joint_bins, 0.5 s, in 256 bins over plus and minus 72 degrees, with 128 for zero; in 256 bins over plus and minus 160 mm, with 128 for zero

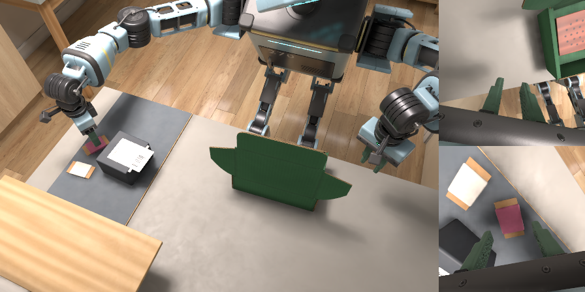R joints 135 46 -101 46 -82 94 -149, 637 -501 65, -1 1 -100, -52 -86 -1, 65. L joints 153 52 -100 99 110 -100 20, 508 294 164, -1 -1 -100, -45 -89 1, 28. Torso joints 294. Base. Camera 1071 152 941, -51 -25 -83, -38 92 -5

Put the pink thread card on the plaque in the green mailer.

124 127 128 126 128 125 126 150 128 128 128 128 128 128 128 64 128 128 128 128
